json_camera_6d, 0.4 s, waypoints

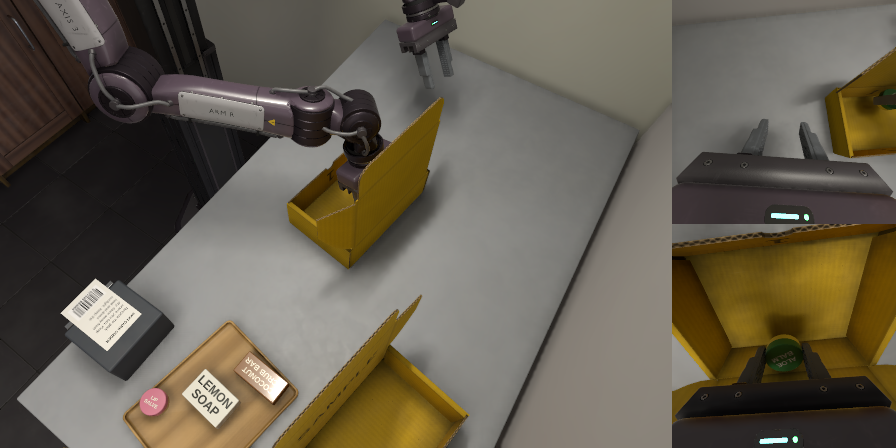R 74 -43 903, 19 62 76, 67 -64 36, 50. L 209 -301 944, 35 78 51, -76 56 -33, 44. Base. Camera 834, 1 -50 -87
{"right": {"position": [0.074, -0.043, 0.903], "rotation": [-0.716, -0.442, 0.541, 0.673, -0.644, 0.364], "gripper": 0.050}, "left": {"position": [0.209, -0.301, 0.944], "rotation": [0.545, 0.276, -0.792, -0.763, 0.556, -0.331], "gripper": 0.044}, "base": [0.000, 0.000, 0.000]}

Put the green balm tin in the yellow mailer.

{"right": {"position": [0.074, -0.018, 0.947], "rotation": [-0.716, -0.443, 0.540, 0.673, -0.643, 0.365], "gripper": 0.064}, "left": {"position": [0.209, -0.301, 0.944], "rotation": [0.545, 0.277, -0.792, -0.763, 0.556, -0.330], "gripper": 0.044}, "base": [0.000, 0.000, 0.000]}
